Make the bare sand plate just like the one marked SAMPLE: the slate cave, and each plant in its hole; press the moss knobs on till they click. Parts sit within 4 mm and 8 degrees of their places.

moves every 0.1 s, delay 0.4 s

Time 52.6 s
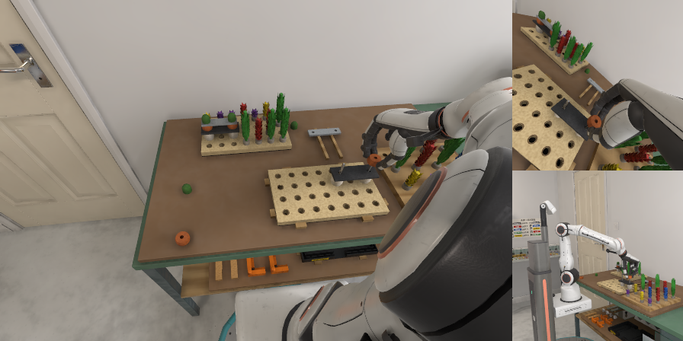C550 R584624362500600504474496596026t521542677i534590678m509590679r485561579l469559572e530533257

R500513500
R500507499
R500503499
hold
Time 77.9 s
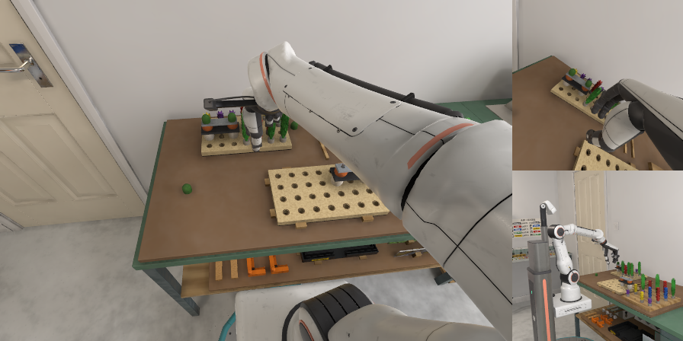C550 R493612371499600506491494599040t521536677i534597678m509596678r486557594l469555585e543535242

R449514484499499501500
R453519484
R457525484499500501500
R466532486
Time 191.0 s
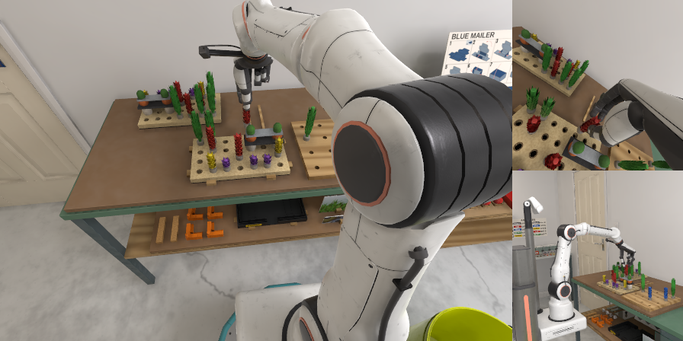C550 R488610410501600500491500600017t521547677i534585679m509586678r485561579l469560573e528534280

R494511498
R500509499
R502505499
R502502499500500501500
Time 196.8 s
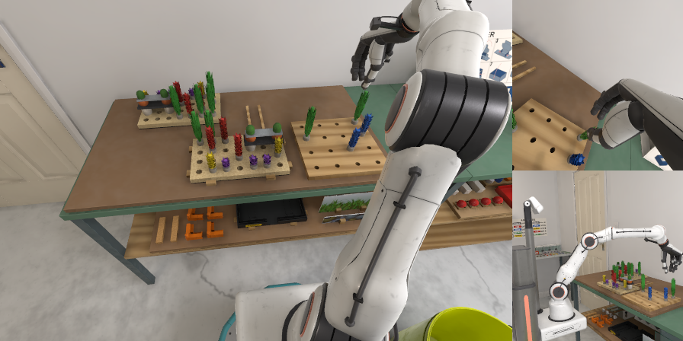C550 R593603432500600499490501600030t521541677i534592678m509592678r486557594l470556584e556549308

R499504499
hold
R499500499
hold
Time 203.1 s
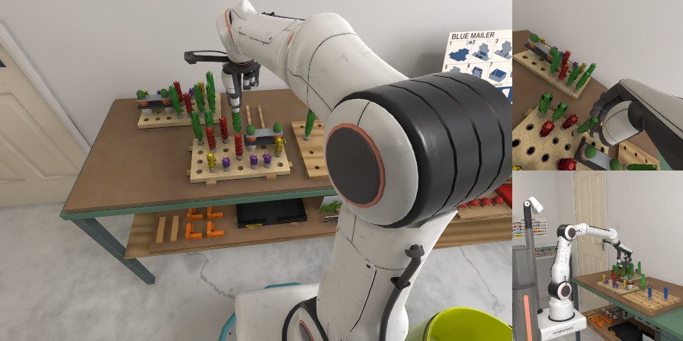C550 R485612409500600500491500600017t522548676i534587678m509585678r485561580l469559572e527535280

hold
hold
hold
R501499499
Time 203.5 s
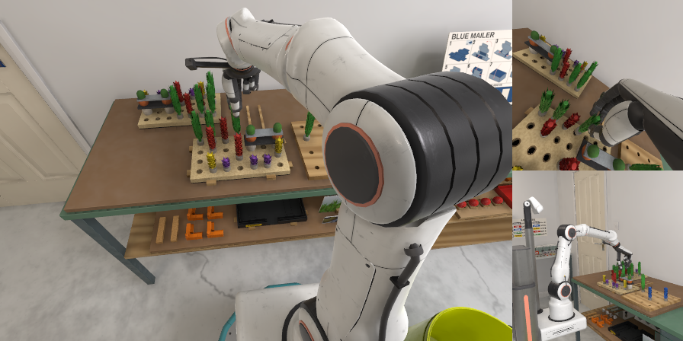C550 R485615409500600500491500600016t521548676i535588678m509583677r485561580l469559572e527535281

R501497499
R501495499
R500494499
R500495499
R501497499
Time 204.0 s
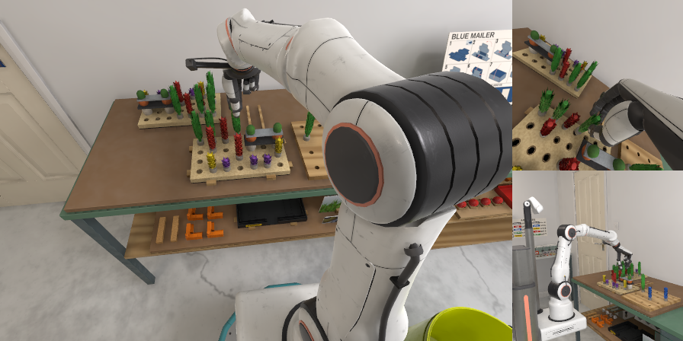C550 R485615409500600500491500600016t521548676i535588678m509583677r485561580l469559572e527535281

hold
R501498499
hold
hold
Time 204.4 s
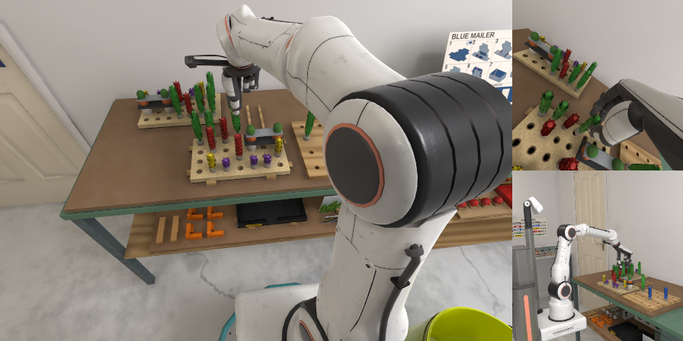C550 R485613409501600500491500600016t521548676i535588678m509583677r485561580l469559572e527535280

hold
R500500498501500501500
R499500497
R499500497501500501500
R500500498501500501500
R501503499
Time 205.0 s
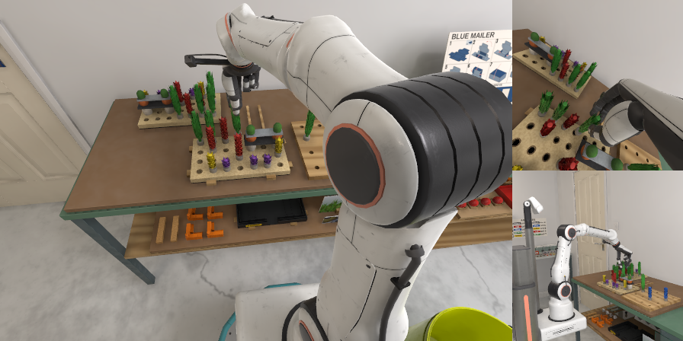C550 R485613409500600500491500600016t521548676i535588678m509583677r485561580l469559572e527534280

R502505501
R502507501
R501507500
R500507499
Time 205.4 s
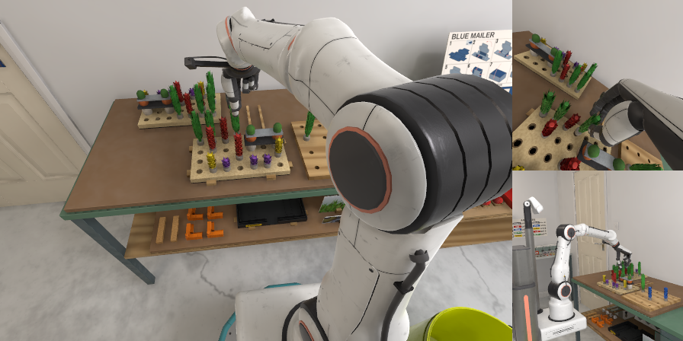C550 R484614408499600502491498600016t521548676i535588678m509583677r485561580l469559572e528534279

R501507499
R501505499
hold
hold
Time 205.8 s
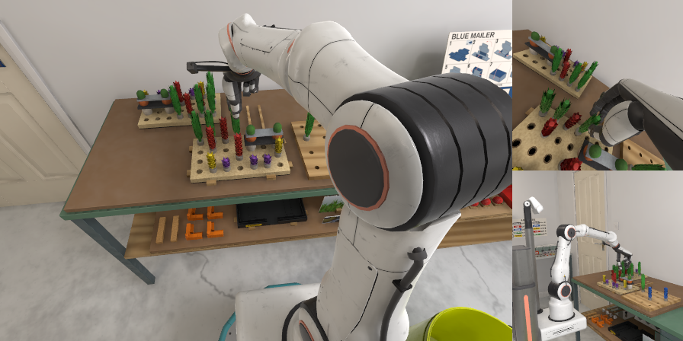C550 R484617409499600502491498600016t521548676i535588678m509583677r485561580l469559572e527534280

R501500499t501506498i499496499m500499499
Rt500502500i500499500m500499500
R501499499t500499500i500501500m500501500
Rt500498500i500501500m500502500
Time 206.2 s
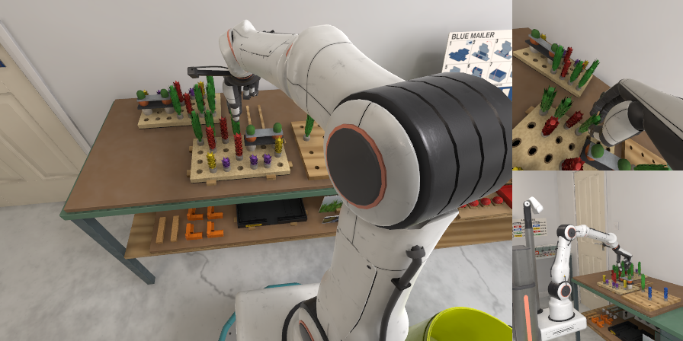C550 R484619409499600502491498600017t521548677i535588679m509584677r485561580l469559572e527535280

Rt500498500i500502500m500502500
Rt500498500i500503500m500503500
R500497499t500495500i500505499m500506500r500499502l500499502
R500490499i499502499m500506500l501497504
R503482499r500497508l501496506
R510478500m500502501r500498505l501498507
R520478500
R534482501r500500503l501500502
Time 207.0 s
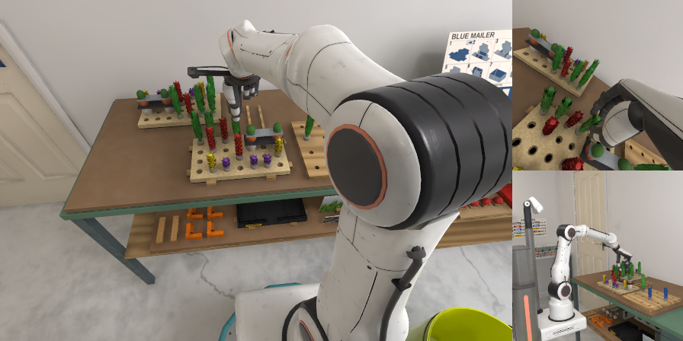C550 R484618408499600502491498600027t521543677i535593678m509589677r486560581l469559574e528534280

R547486502l501500503
R553491502499500500500r500500503
R556492502r500500503l500500503
R556493502r500500503
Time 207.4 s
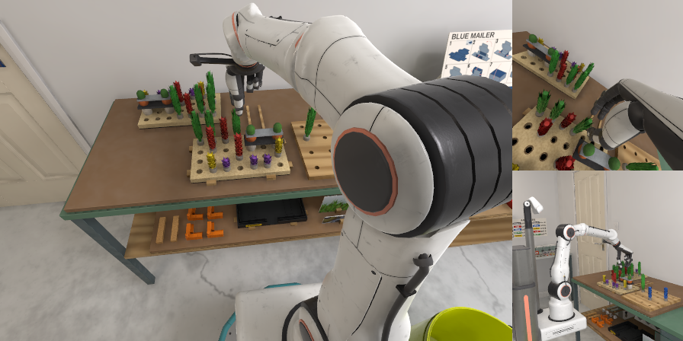C550 R490609409499600502491498600030t521541676i534593678m509592678r486558587l469556581e530534277

R554494502r500500503
R556493502r500499502l501500500
R554494502499500498500l501500500
R549497502
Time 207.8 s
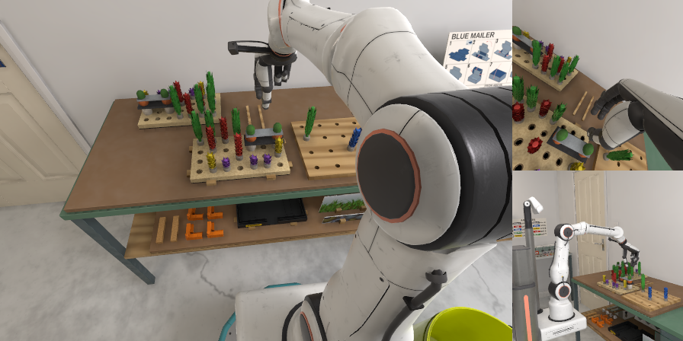C550 R513606410498600501491499600030t521541676i534593678m509592678r486558591l469555584e533533274

R540500501
R526506500
R514509500
R505510500
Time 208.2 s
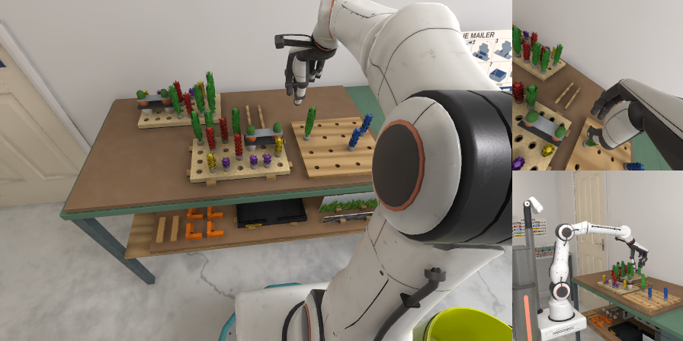C550 R537603410499600500490500600030t521541676i534593678m509592678r486557594l470555585e536533276

R501507499
R500504499
R500501499
hold
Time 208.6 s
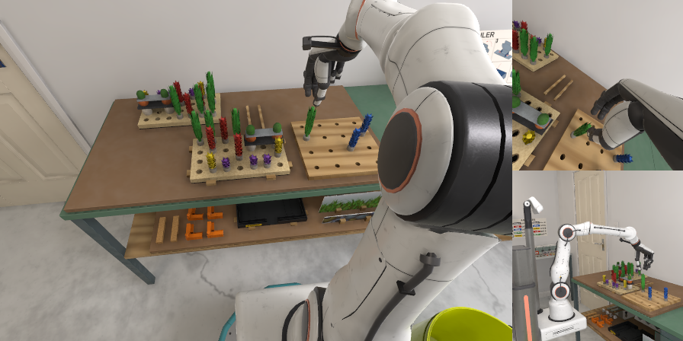C550 R547606411500600500490500600030t521541676i534593678m509592678r486557594l470555585e537534277

hold
hold
R500505499
R500514499500501500500m500499500
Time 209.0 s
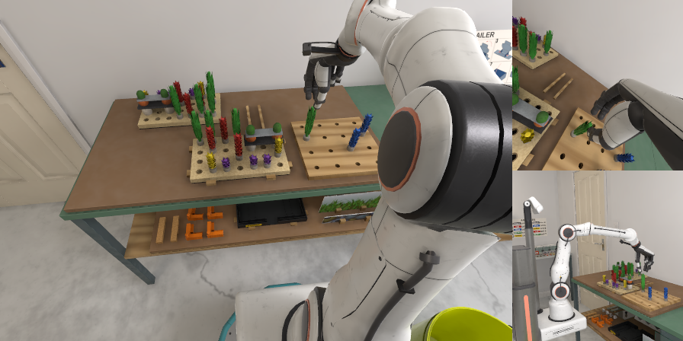C550 R547608411500600500491500600030t521541676i534593678m509592678r486557594l470555585e537534277

R500518499t500504500i500496500m500494500
R500515499
R500509499t500504500i500496500m500494499
Rt500504500i500496500m500494499
Rt500504500i500496500m500495500
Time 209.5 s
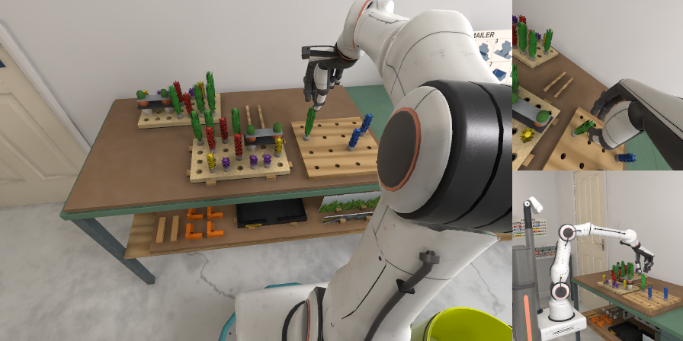C550 R547612410500600500491500600030t521541676i534593678m509592678r486557594l470555585e537534278

Rt500499500i500495500m500501500
Rt500503499i499499500m500500499
Rt501507498i499498499m500498498r500501497l500500497
Ri499499499r500500496l501500496
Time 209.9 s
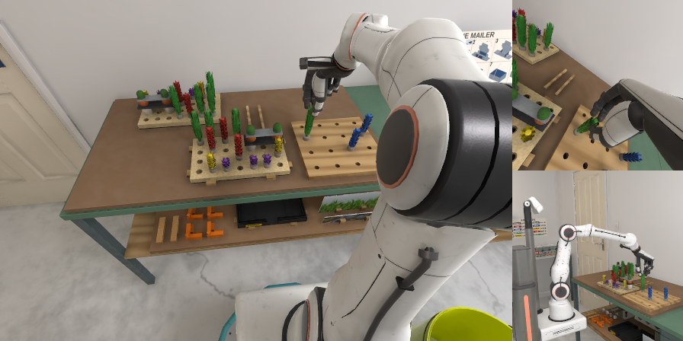C550 R547616410500600500491500600019t521545677i534587678m509584678r486557594l470555585e537534278

R500494499t501505499i500499499m500498500r500500496
R500486499t501505498i500498499r500500496l501501496
R498473498t501506498m500497499r500500496
R496463496r500501496l501501497
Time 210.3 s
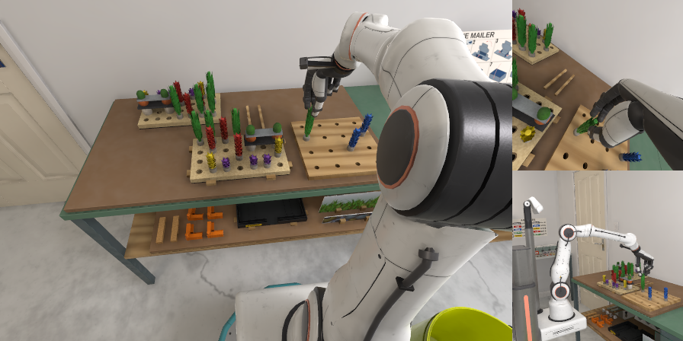C550 R547616410500600500491500600019t521546677i534587678m509584677r486557592l470556583e537534278

R489456492t500507499i499496499r500501496l500501497
R479455487t500508499m499497499r500501496l500501497
R469458482t500509498m499496499r500501496l500501497
R462465478i499495499l500501497
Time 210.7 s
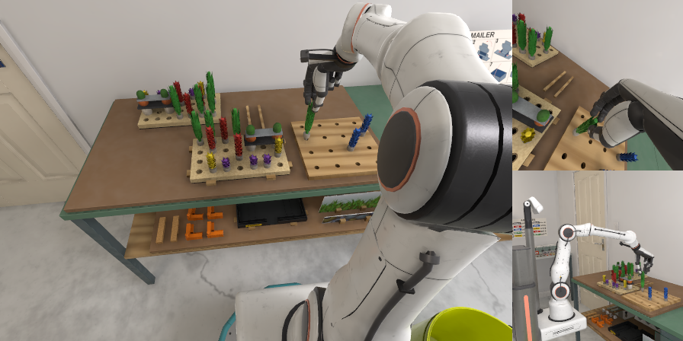C550 R546608410500600500491500600018t522547676i534588678m509584678r486557587l470557578e536534276

R457473477t501509497m500495498r499501498
R453479477r499502498l500501498
R451485478
R450489479
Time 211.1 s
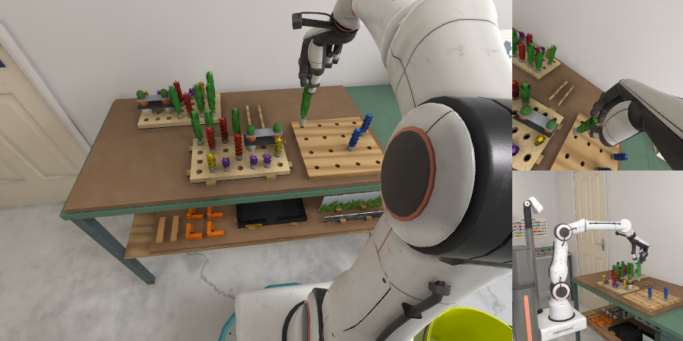C550 R536589404500600501492499600017t521547676i534588678m508584678r486558582l470558574e534533268

R448492480
R448495482
R447498483
R447500485
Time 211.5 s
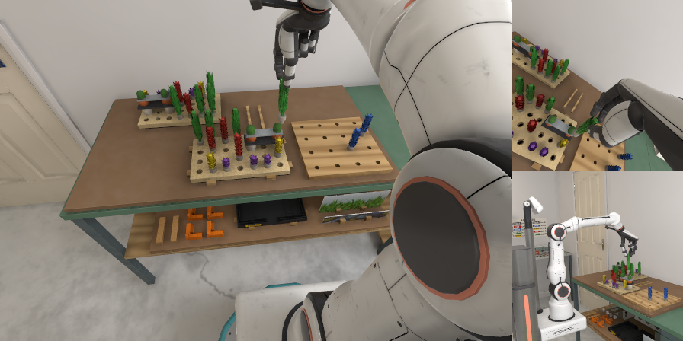C550 R515581395501600501492499600017t522547676i534587678m509583678r486560580l469559572e534532260

R446504487499499501500
R447507489
R449514491499500501500
R451519493
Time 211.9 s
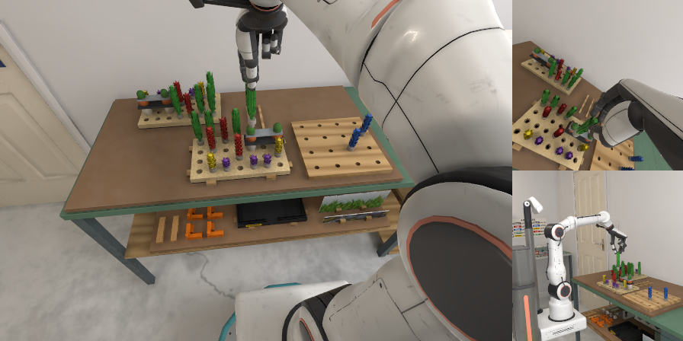C550 R492579388501600501492499600017t522547676i534587678m509583678r486560580l469559572e535532260

R457527495
R466533496
R477538498
R487540499
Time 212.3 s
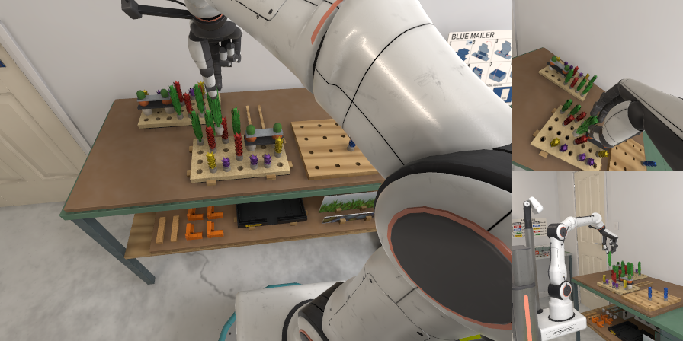C550 R468584384501600500492500600017t522547676i534587678m509583678r486560580l469559572e531533267

R494534499
R499523499
R502512500
R503507500
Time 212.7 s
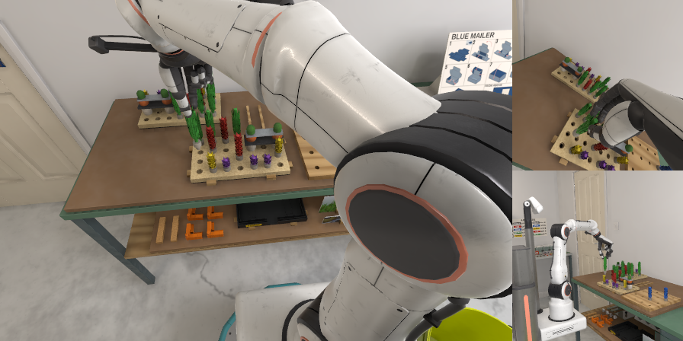C550 R454599383501600500492500600017t522547676i534587678m509583678r486560580l469559572e527533271

R502503500
hold
hold
hold
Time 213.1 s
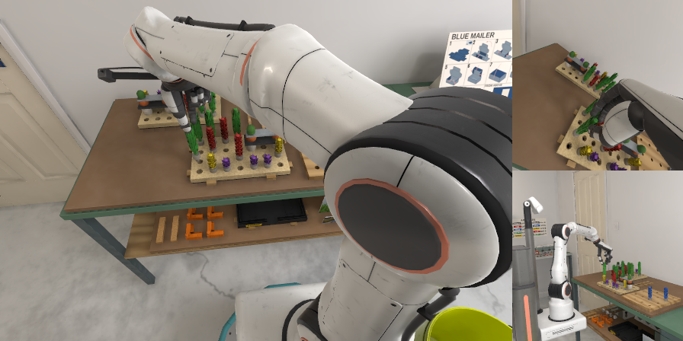C550 R453608383500600500491500600017t522547676i534587678m509583678r486560580l469559572e526533271

R502500500
R503501501502500500500
R504501502502500501500
R503501501
R503503501501500500500
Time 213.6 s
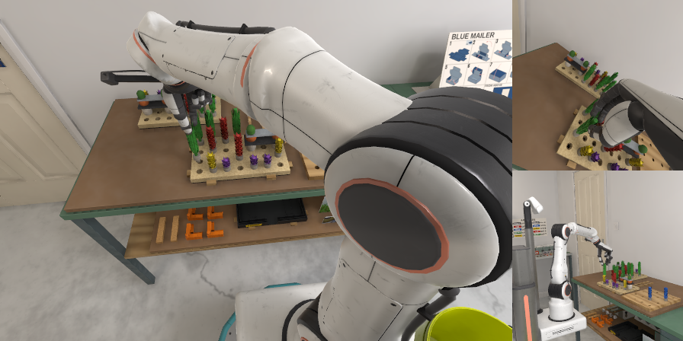C550 R453609383500600500491500600017t522547676i534587678m509583678r486560580l469559572e526533271

R502505501
R502507501
R501507500
R501507499
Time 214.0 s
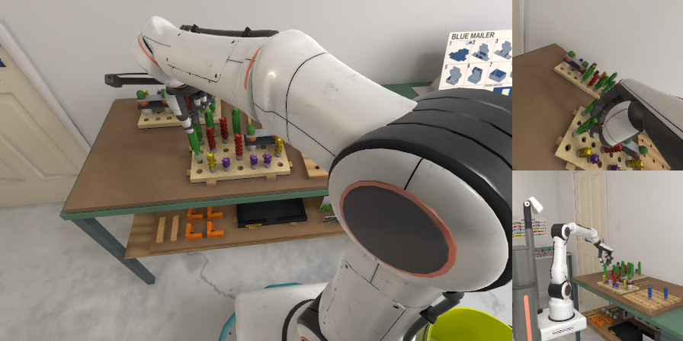C550 R454610384500600502491498600017t522547676i534587678m509583678r486560580l469559572e527533271

R501507499
R501505499
hold
hold
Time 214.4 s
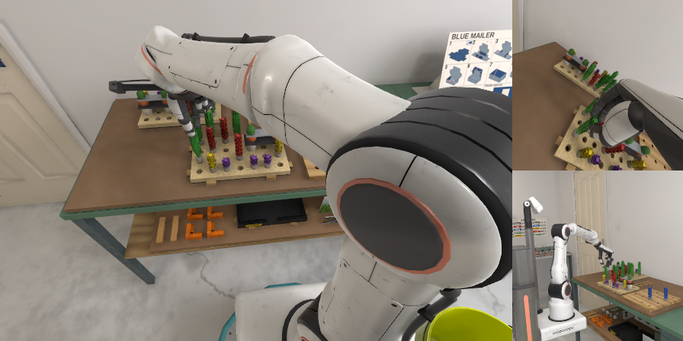C550 R454614384500600502491498600017t522547676i534587678m509583678r486560580l469559572e526533271

R501500500r500501499
Rt500504499i500498499m500498499r500501500
R501499500t500499500i500501500m500501500r500499500
Rr500499500
Rt500498500i500502500m500502500
Rt500498500i500502500m500502500
Rt500497500i500503500m500504500
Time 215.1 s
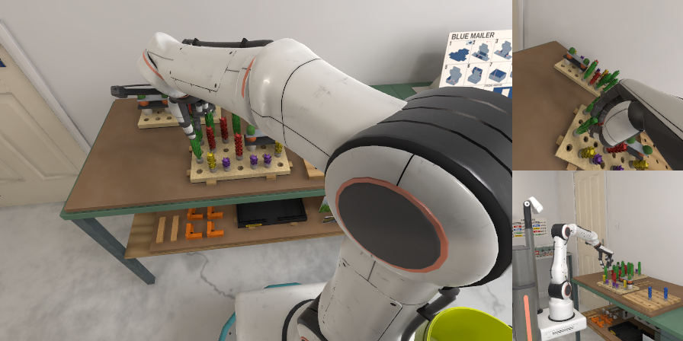C550 R454615384500600502491498600019t522546676i534588678m509584678r486560580l469559572e526533271

R501493499t500497500m500506500r500499502l500499502
R501485499r500496504l501498505
R503471501t500498500r500498508l501498508
R506460503l500499506
R510452507499500500500t500494501i500505500m500506501r500499505l500499503
R514451510498500500500t500488501i500511500m500512501r500500503l500500502
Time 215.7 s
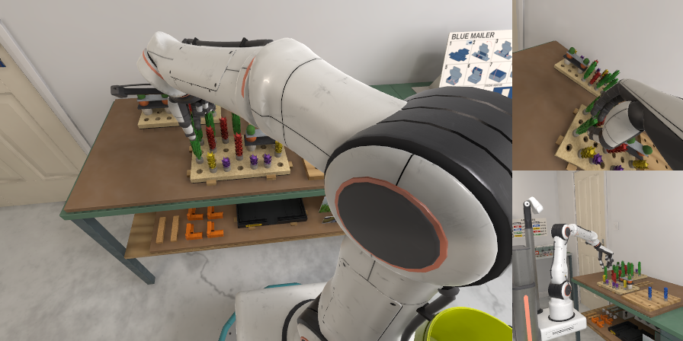C550 R454613384500600502491498600027t521542676i534592678m509590678r486559581l469558573e527533271

R514457511498500500500t500486500i500514500m500514500r500500503l501500502
R511469508r500500503l501500502
R508480505499500499500r500500503l501500502
R505488503t500498500l500500502
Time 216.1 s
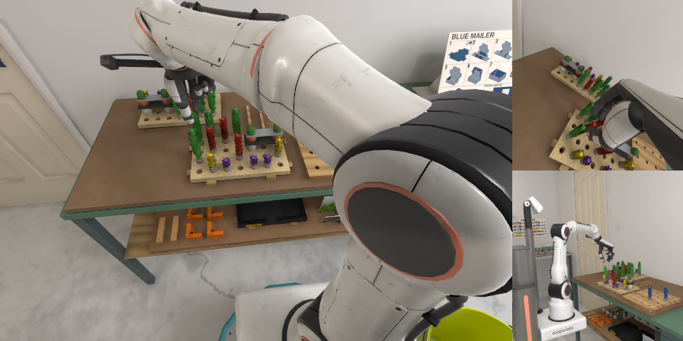C550 R457596387500600502491498600035t521538677i534595678m509595678r486556589l469556580e527533271

R503494502m500501500r500501502l500499502
R502497500
Rl501499501
R501498500
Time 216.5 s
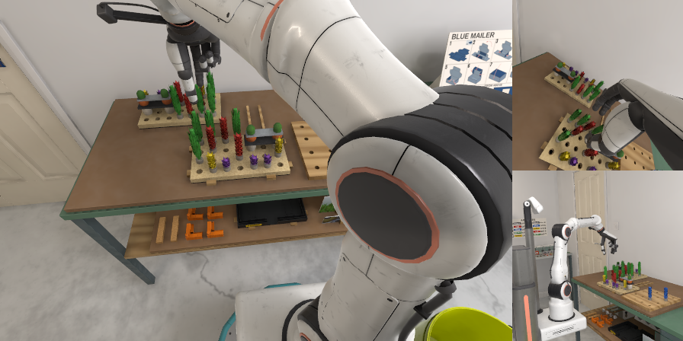C550 R461584390500600500491500600059t521527676i534607678m509607678r486556592l470556583e526533273

hold
hold
hold
hold
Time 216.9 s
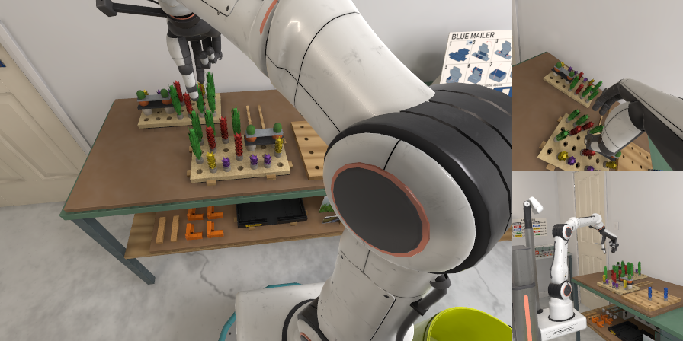C550 R461583390501600499491501600060t521526677i534607678m509607678r486557594l470555585e526533273

hold
hold
hold
hold
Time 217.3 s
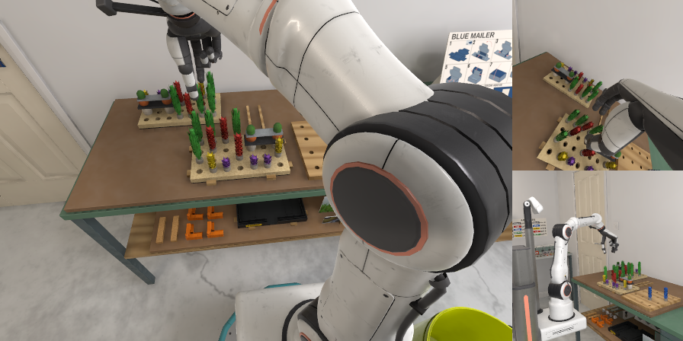C550 R461583390501600499491501600060t521526677i534607678m509607678r486557594l470555585e526533273

hold
hold
hold
hold
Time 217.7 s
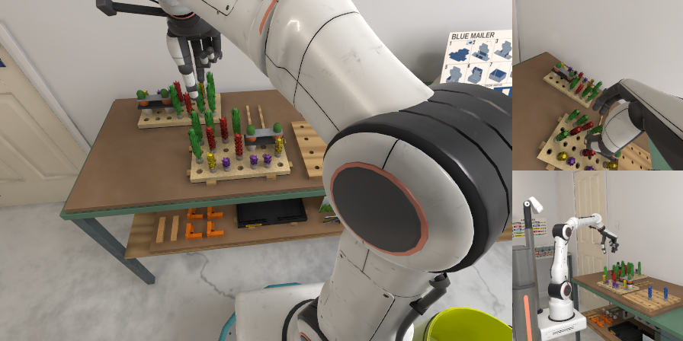C550 R461583390501600500491501600060t521526677i534607678m509607678r486557594l470555585e526533273

done
